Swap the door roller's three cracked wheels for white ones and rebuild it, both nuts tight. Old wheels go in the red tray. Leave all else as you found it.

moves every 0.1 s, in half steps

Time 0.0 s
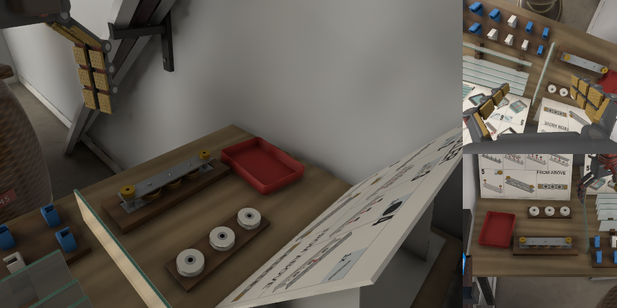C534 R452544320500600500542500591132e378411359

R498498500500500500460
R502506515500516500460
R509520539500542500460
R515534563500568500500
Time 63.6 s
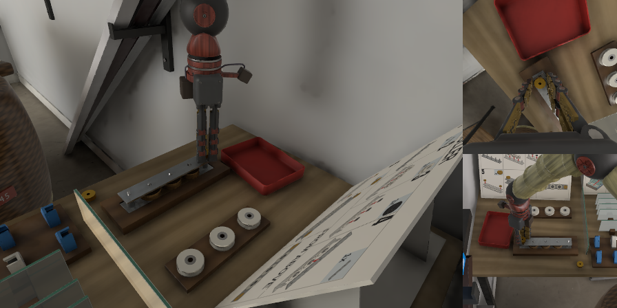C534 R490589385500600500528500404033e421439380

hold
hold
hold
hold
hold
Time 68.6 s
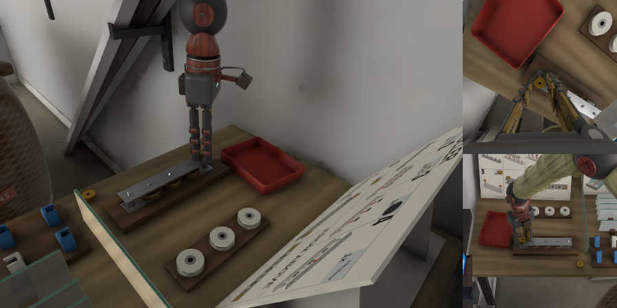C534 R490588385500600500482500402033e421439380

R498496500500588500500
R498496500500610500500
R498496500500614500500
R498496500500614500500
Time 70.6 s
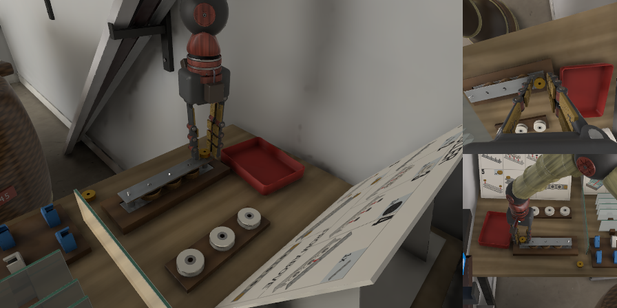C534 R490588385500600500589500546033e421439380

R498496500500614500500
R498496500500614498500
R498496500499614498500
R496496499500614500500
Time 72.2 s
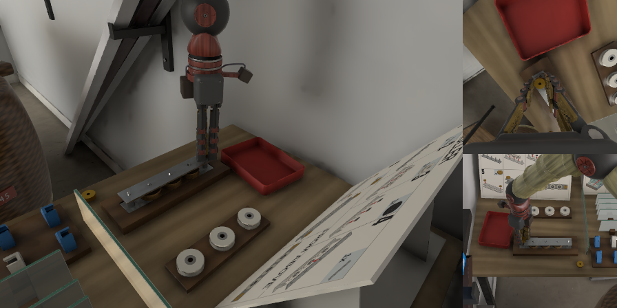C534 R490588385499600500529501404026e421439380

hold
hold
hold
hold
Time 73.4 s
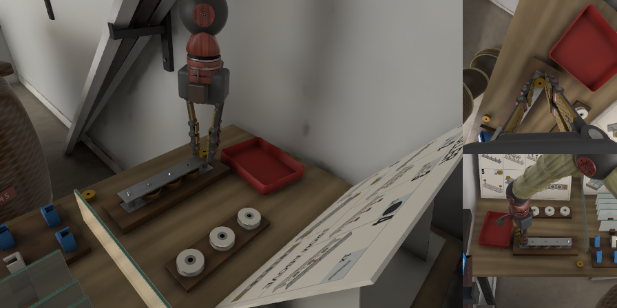C534 R489588385500600500599500487024e421439380

R500496500502386500500
R500496500502386500500
R500496500502386500500
R498496500502386499500
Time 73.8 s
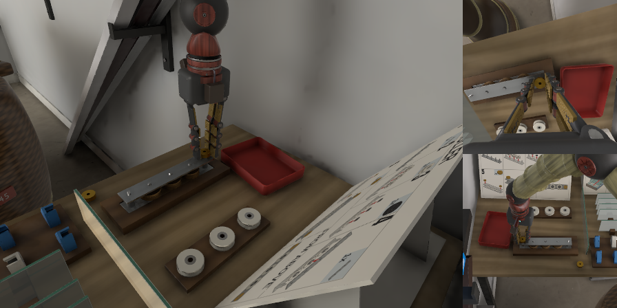C534 R490588385500600500576500565024e421439380

R498496500500386500500
R500496500500386500500
R498496501502386500500
R498496501502386500500
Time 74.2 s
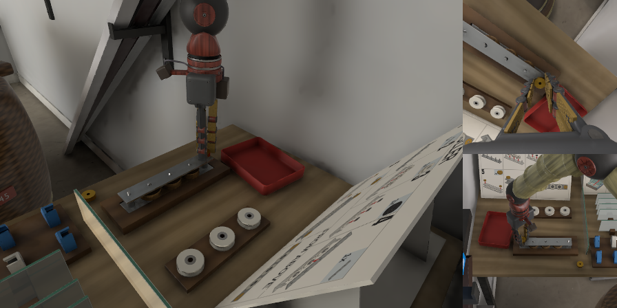C534 R490588385500600500503500600024e421439380

R498496501500386498500
R498496501502386499500
R498496501502386500500
R498496500502386500500
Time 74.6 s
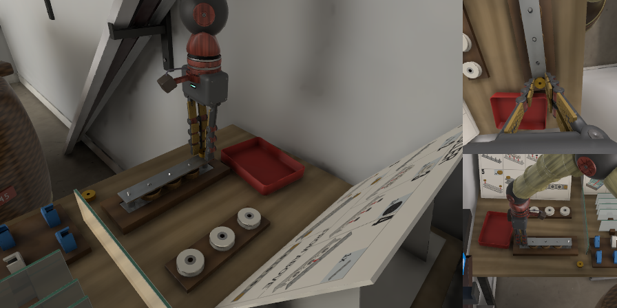C534 R490588385500600500428500569024e421439380

R498496500500386500500
R498496500500386500500
R498496500502386500500
R498496500502386500500
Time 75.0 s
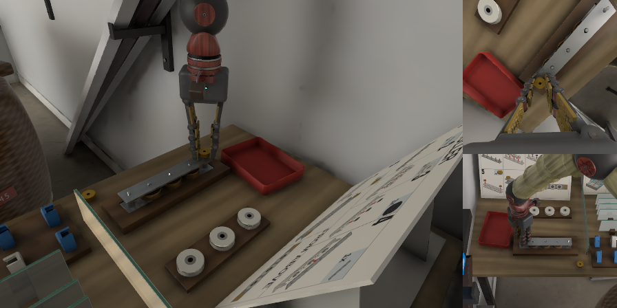C534 R490588385500600500400500493024e421439380

R498496500500386500500
R496496499500386500500
R498496500500386500500
R498496500500386500500
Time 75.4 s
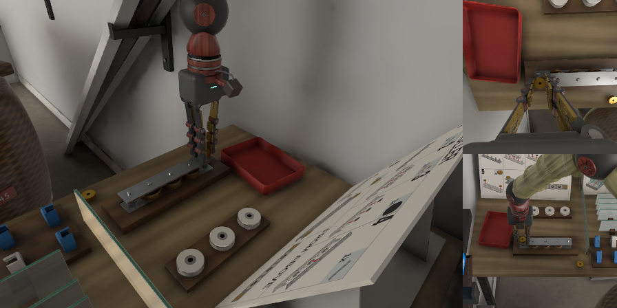C534 R490588385500600500438500422024e421439380

R498496500500394500500
R498496500500432500500
hold
hold
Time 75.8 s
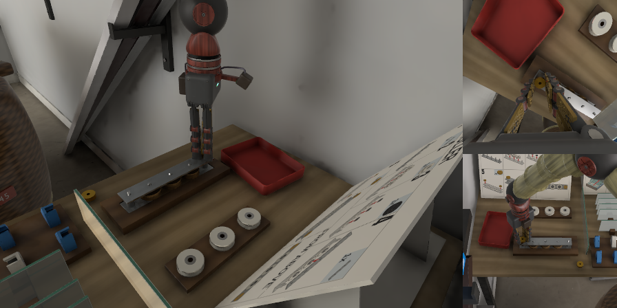C534 R490588385500600500484500401024e421439380

hold
R498496500500500500510
R498496500500500500509
hold
hold
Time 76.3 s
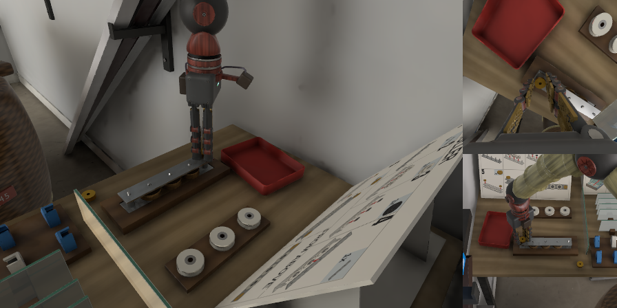C534 R490588385500600500484500401032e421439380

hold
hold
R496496499500526500500
R496496499500570500500
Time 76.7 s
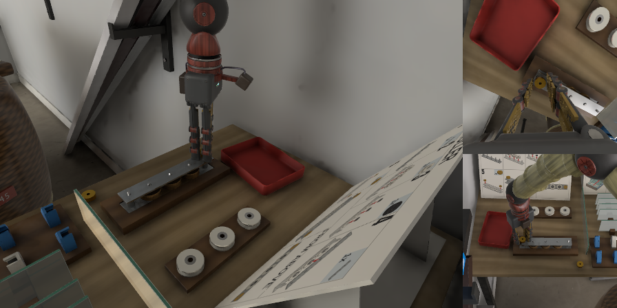C534 R490588385500600500471500404033e421439380

R498496500500602500500
R499496498500612500500
R499498498500612500500
R496498499498614500500
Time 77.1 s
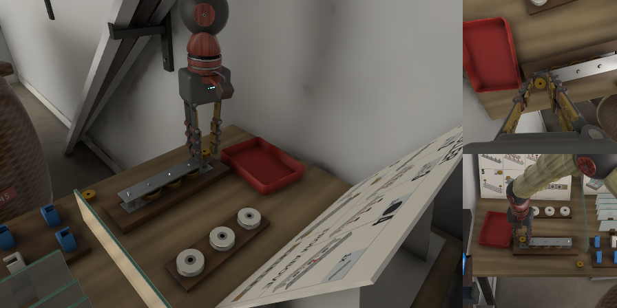C534 R490588385500600500411500455033e421439380

R496496499498614500500
R498496500500612500500
R498496500500612500500
R498496500500614500500
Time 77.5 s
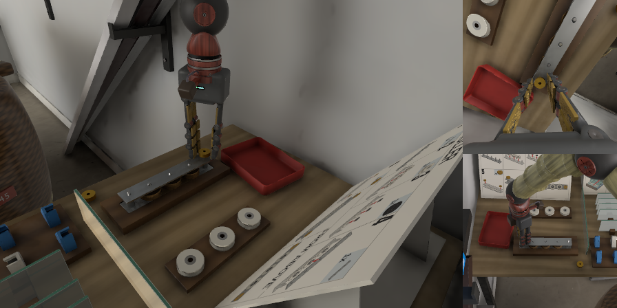C534 R490588385500600500407500536033e421439380

R498496500500614500500
R496496499500614500500
R496496499500614500500
R498496500500614500500
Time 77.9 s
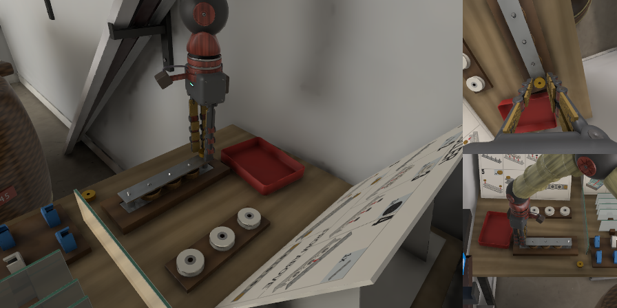C534 R490588385500600500464500593033e421439380

R498496500500612500500
R498496500498612500500
R496496499498614500500
R496496499500614500500
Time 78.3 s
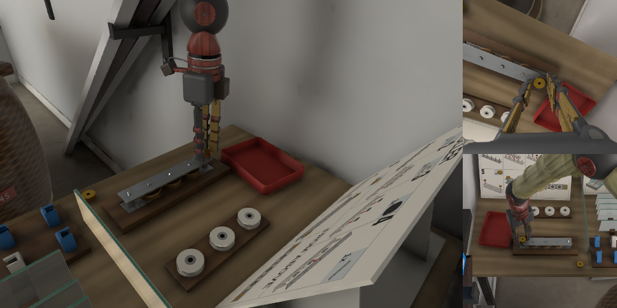C534 R490588385500600500544500590033e421439380

R496496499500612500500
R499498498500612500500
R498498500500614500500
R498496500500614498500
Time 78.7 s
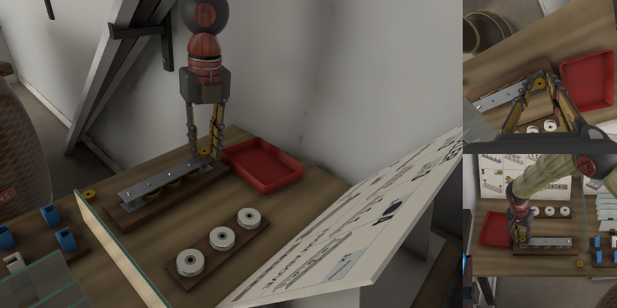C534 R490588385500600500596500528033e421439380

R498494500500614498500
R496496499500614500500
R496498499500612500500
R498498500498612500500
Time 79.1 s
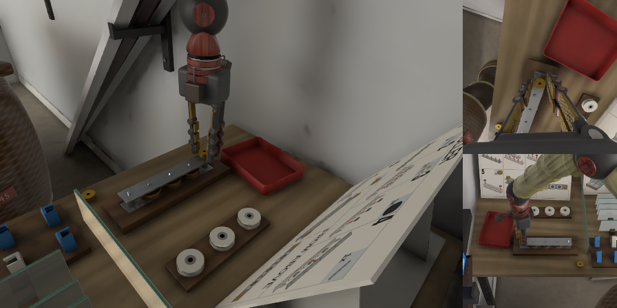C534 R490588385500600500586500448033e421439380

R498496500500614500500
R498496500500614500500
R496496499500588500500
R496496499500544500500
